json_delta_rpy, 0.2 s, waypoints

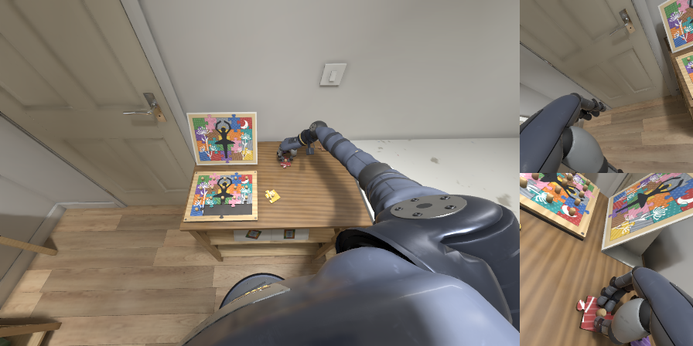R 574 -396 26, 0 0 -100, 64 77 1, 14, tips 15 32 124, 24 62 125, 7 61 126, -10 40 66, -22 39 59. L 351 356 385, 0 0 -100, -100 0 0, 96, tips 15 12 123, 21 -106 124, 4 -106 125, -13 -107 122, -28 -104 102. Base. Head -26 54. Camera 116 -32 697, 53 -26 -81, -44 -90 0

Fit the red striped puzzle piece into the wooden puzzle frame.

{"right": {"position": {"x": -0.7, "y": -0.3, "z": -3.1}, "rotation": {"roll": -0.1, "pitch": 0.0, "yaw": 0.0}, "grip": 0.05, "thumb": {"thumb_x": 0.0, "thumb_y": 4.9, "thumb_z": 0.0}, "index": {"index_x": 0.0, "index_y": -4.5, "index_z": 0.0}, "middle": {"middle_x": 0.0, "middle_y": -5.9, "middle_z": -0.5}, "ring": {"ring_x": 0.0, "ring_y": 0.0, "ring_z": 0.1}, "little": {"little_x": 0.2, "little_y": 0.0, "little_z": 0.1}}, "left": {"position": {"x": -0.2, "y": 0.2, "z": 0.0}}, "base": {"forward": 0.0, "left": -0.1, "turn_left": 0.0}}
